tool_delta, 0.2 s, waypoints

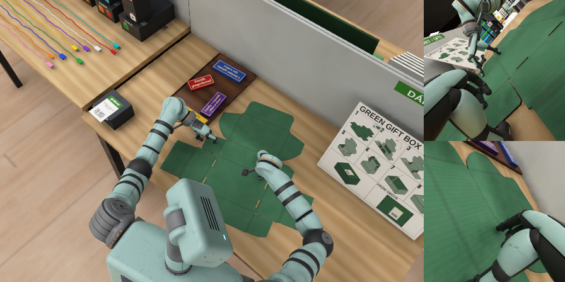R 172 1345 710, 0 100 0, 7 0 100, 60, tips 13 -10 102, 13 89 104, 5 37 62. L -25 1347 819, 31 94 -14, -84 34 42, 31, tips 13 -9 91, 13 -70 91, 5 -37 62. Base. Camera 1356, -1 85 52, 100 1 0

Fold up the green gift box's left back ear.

R500501507500500500485t500505501i500502499m500500500 L499500505501501500503t499502500i499500500m500500500 B500500500
